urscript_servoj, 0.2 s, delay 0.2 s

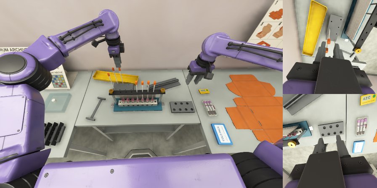R joints 140 57 41 108 -39 -95 66, 478 -296 222, 1 0 -100, 0 -100 0, 37. L joints 109 18 75 61 -34 -111 -14, 610 107 250, -1 0 -100, -100 2 1, 25. Torso joints 805. Base. Head -3 56. Camera 122 -3 649, 56 -3 -83, -5 -100 0
servoj([2.4478, 0.9929, 0.7203, 1.8896, -0.6792, -1.6536, 1.1587]) # right
rq_move(155) # right
servoj([1.8949, 0.3095, 1.3101, 1.0705, -0.5892, -1.9370, -0.2396]) # left
rq_move(188) # left
set_torso([0.805])
set_base([0.000, 0.000, 0.0000])
set_head([-0.0477, 0.9793])

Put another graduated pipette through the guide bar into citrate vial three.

servoj([2.4467, 0.9919, 0.7204, 1.8881, -0.6785, -1.6537, 1.1578]) # right
servoj([1.8745, 0.3123, 1.3005, 1.0735, -0.6234, -1.8991, -0.2619]) # left
set_base([0.000, 0.000, 0.0003])
set_head([-0.0474, 0.9776])
